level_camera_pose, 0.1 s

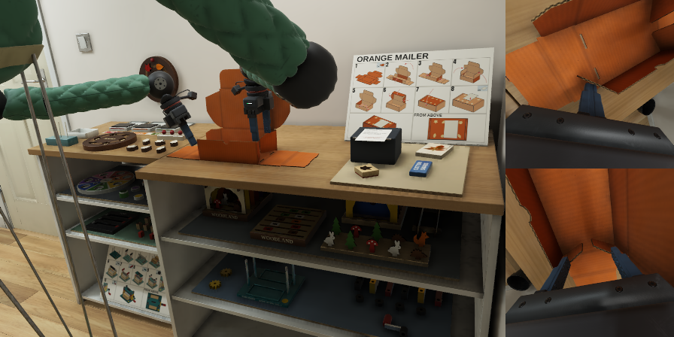R -3 321 1249, 2 100 2, 45 -3 89, 76. L -231 346 1313, 39 92 -10, 39 -26 -88, 0. Base. Camera 400, -3 33 94, 100 9 0
R499580562502600502545497589076 L442586578539592490539474412000 B500500500

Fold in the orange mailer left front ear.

R499583562501600502545498589077 L448587579535593492553474420000
